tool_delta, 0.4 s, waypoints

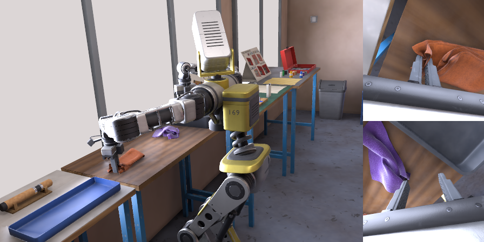R -8 474 1845, -1 100 0, 95 1 31, 60. L -319 599 1355, 2 99 10, 23 -10 97, 8. Base. Camera 614, -2 29 96, 100 7 0

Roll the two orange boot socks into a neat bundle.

R500500500 L500503504500500500501 B500500500
